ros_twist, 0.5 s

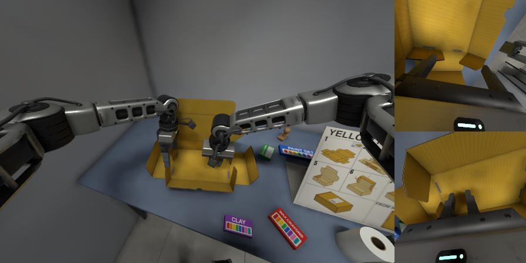R 410 -101 66, 1 0 -100, 19 98 1, 25. L 443 77 97, -30 5 -95, -94 15 30, 107. Base. Head -4 45. Camera 120 -6 543, 71 -5 -70, -7 -100 0

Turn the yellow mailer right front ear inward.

right_twist: {linear: {x: -0.134, y: -0.090, z: 0.092}, angular: {x: -0.01, y: 0.01, z: 0.04}}
right_gripper: {position: 0.000}
left_twist: {linear: {x: 0.000, y: 0.000, z: 0.000}, angular: {x: 0.00, y: 0.00, z: 0.00}}
left_gripper: {position: 0.108}
cmd_vel: {linear: {x: 0.000, y: 0.000}, angular: {z: 0.000}}
head: {pan: 0.00, tilt: 0.00}
